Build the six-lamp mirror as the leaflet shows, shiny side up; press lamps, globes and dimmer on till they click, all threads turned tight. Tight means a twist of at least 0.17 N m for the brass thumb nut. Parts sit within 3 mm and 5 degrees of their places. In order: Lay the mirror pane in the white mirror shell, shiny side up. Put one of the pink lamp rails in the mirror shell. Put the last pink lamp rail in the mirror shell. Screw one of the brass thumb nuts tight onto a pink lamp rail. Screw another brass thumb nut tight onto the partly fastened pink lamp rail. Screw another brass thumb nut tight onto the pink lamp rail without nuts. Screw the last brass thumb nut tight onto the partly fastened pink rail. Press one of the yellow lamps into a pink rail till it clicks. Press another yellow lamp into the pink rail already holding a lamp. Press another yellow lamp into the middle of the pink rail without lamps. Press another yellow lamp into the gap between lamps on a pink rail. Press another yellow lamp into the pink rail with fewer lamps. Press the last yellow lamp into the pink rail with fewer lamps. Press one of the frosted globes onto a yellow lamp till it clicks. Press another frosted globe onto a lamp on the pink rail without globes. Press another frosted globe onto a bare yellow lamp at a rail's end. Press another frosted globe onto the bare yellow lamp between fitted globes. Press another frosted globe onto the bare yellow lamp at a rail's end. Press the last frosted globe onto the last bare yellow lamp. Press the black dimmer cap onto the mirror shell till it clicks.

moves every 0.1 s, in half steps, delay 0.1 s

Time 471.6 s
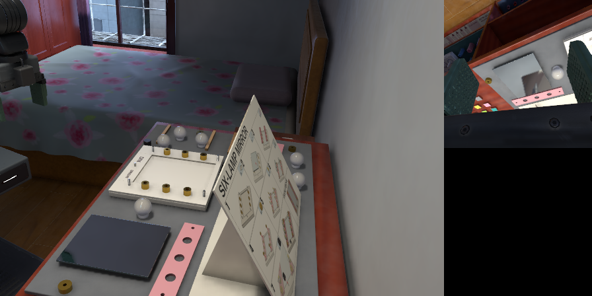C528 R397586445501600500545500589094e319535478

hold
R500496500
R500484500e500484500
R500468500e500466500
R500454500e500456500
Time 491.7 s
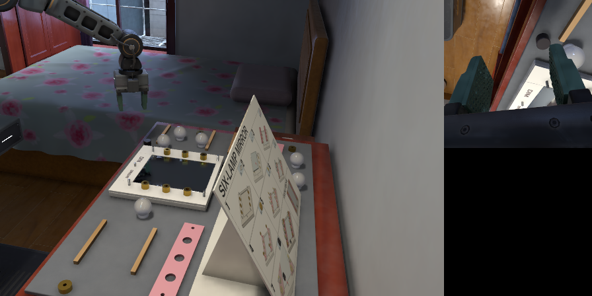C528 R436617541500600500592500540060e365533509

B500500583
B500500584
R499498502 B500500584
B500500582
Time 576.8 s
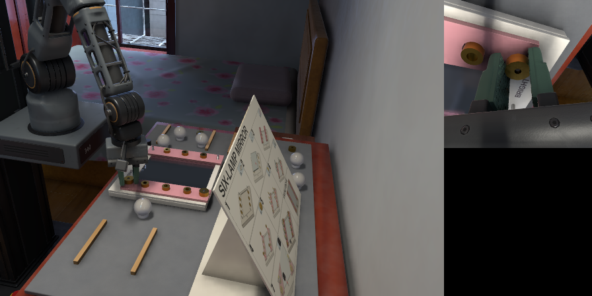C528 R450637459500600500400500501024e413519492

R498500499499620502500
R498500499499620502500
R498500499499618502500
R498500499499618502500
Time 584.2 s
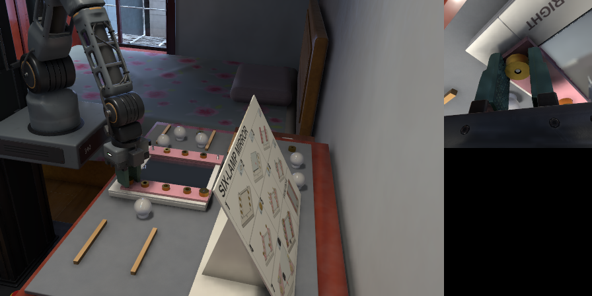C528 R451637459501600500587500549024e413519492

R499500502499618502500
R499500502499618502500
R499500502499618502500
R499500502499620502500
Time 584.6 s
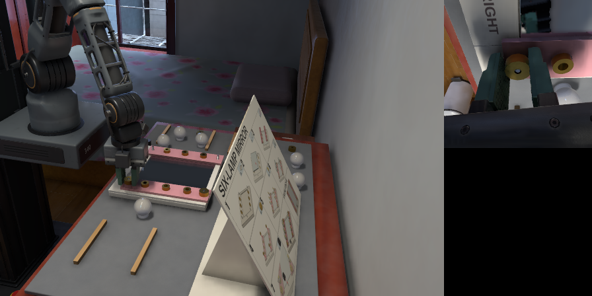C528 R450637459501600500597499476024e413519492

R499500502499620502500
R499500502500618500500
R499500502500620500500
R499500502500620500500
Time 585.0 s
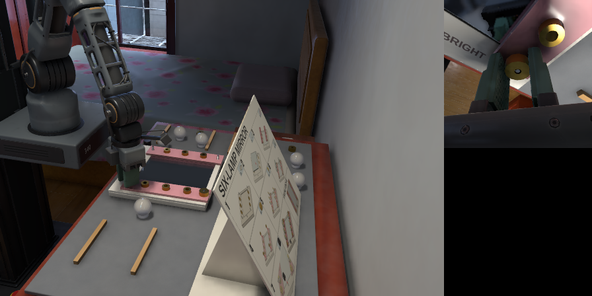C528 R450637459500600500534500406024e413519492

R500500500500612500510
R500500500500570500506
R500500500500526500500
hold
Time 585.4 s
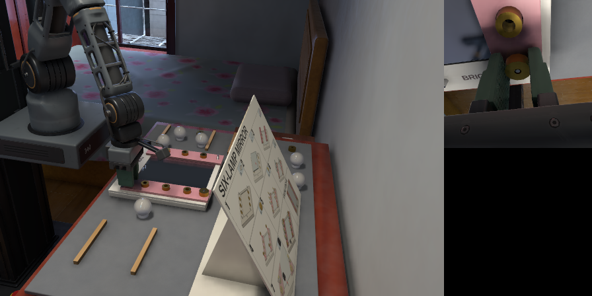C528 R450637459500600500481500402029e413519492

hold
hold
hold
hold
R500498500500452500500
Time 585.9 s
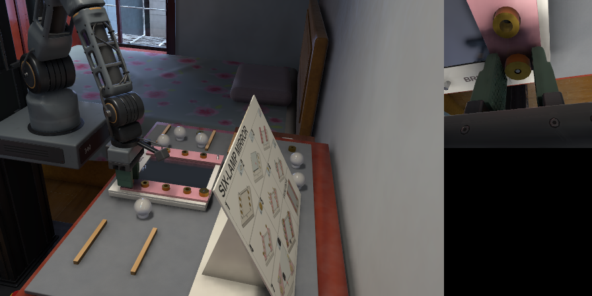C528 R450637459500600500481500402030e413519492

R500498500500402500500
R500500500500382500500
R500500500502382501500
R500500500502380501500
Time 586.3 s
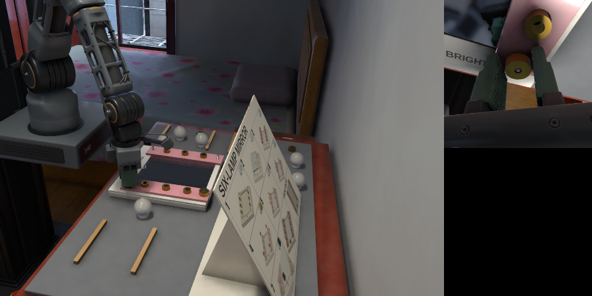C528 R450637459500600500555500416030e413519492

R500500500501380498500
R500500500501382498500
R500500500500382500500
R500500500500382500500
